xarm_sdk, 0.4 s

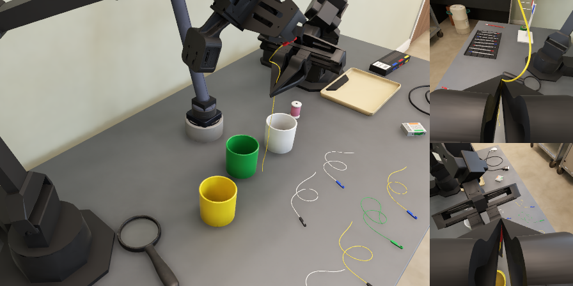R 290 -129 1194, 19 73 -66, 96 -29 -4, 0. L 277 -128 1094, 7 -86 -50, -100 -9 1, 0. Camera 562 -603 1422, -51 59 -63, 75 66 1
right.set_servo_cartesian([290.4, -129.0, 1193.7, -176.6, -48.9, 70.7])
right.set_gripper_position(3)
left.set_servo_cartesian([276.9, -128.4, 1094.3, 178.8, -59.8, -84.0])
left.set_gripper_position(0)

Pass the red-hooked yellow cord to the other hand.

right.set_servo_cartesian([293.7, -172.4, 1138.1, -176.9, -49.5, 70.7])
right.set_gripper_position(0)
left.set_servo_cartesian([276.8, -128.4, 1094.3, 178.9, -59.8, -84.0])
